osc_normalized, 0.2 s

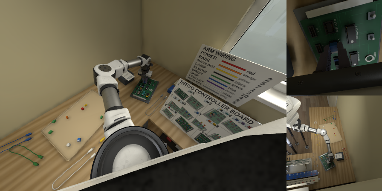R 823 -192 48, 0 0 -100, -64 -77 0, 16. Base. Head -15 55. Camera 240 -19 688, 55 -15 -82, -26 -97 0

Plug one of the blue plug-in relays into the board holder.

[0.000, 0.000, 0.000, 0.000, 0.000, -0.004, 0.47, 0.000, 0.000, 0.000, 0.000, 0.000]
